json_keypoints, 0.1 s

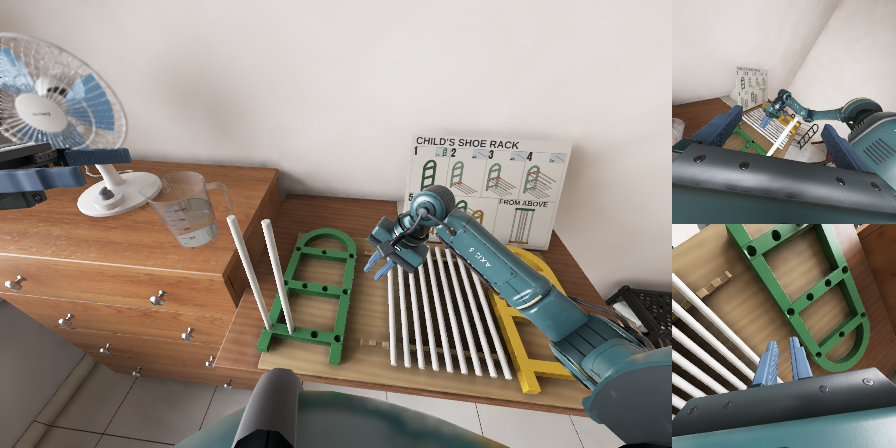R 462 -169 103, 11 38 -92, 63 68 36, 17. L 463 224 409, 6 -100 -7, -95 -8 29, 110. Base. Camera 111 -15 582, 73 -14 -67, -19 -98 0
{"right": {"points": [448.5, -214.5, 212.9, 450.2, -181.8, 95.9, 473.9, -156.2, 109.4]}, "left": {"points": [455.7, 343.8, 417.8, 400.6, 219.4, 428.2, 524.7, 229.2, 390.8]}, "base": [0.0, 0.0, 0.000]}

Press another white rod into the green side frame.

{"right": {"points": [458.0, -219.8, 210.9, 469.1, -208.2, 90.5, 488.9, -178.2, 101.1]}, "left": {"points": [455.6, 343.8, 417.9, 400.5, 219.3, 428.2, 524.6, 229.1, 390.8]}}
